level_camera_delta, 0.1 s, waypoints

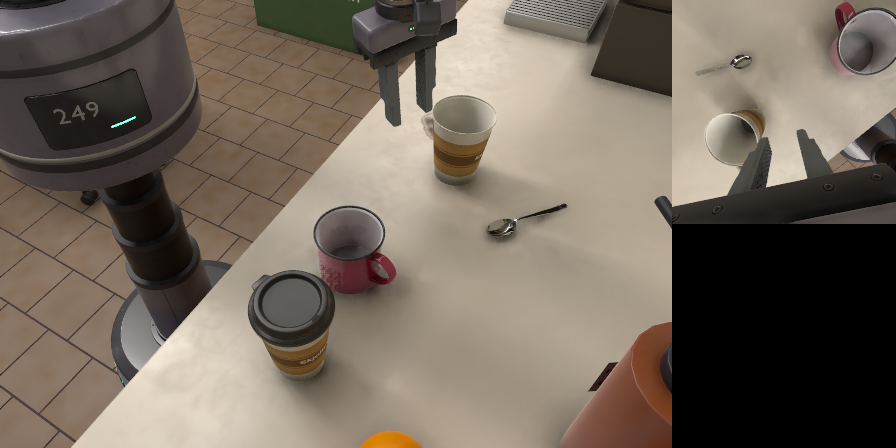R 83 430 585, 11 99 6, -89 13 -44, 36. Camera 582, -2 75 66, 100 3 0

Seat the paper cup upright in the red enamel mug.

R521508506500500500500
